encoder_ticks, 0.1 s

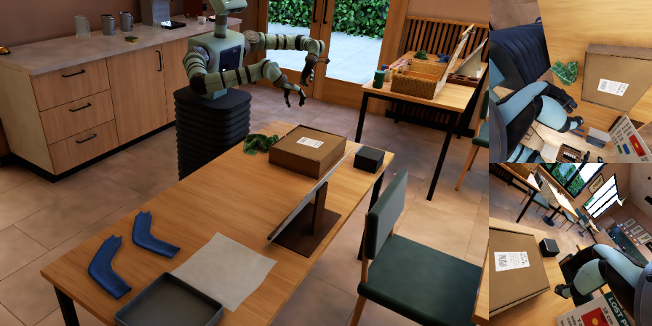R joints 68 65 -45 96 98 -67 28, 593 -203 338, 14 10 -99, 81 56 17, 36, tips 13 15 105, 18 64 105, 3 64 106. L joints 72 65 -53 104 -86 72 -2, 514 98 340, 55 -76 -33, 64 13 76, 17, tips 13 -25 104, 18 -54 105, 4 -54 105. Torso joints 263. Base. Camera 1295 -1673 968, -47 73 -50, 83 56 2
2827,2789,1539,3138,3159,1286,2369,36,13,15,105,18,64,105,3,64,106,2870,2783,1446,3231,1065,2870,2027,17,13,-25,104,18,-54,105,4,-54,105,263,0,0,2048

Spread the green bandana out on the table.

2826,2791,1540,3141,3160,1286,2371,36,12,15,105,18,64,105,3,64,106,2871,2784,1446,3234,1064,2870,2030,17,13,-24,104,18,-55,105,4,-54,105,263,-2,-2,2051
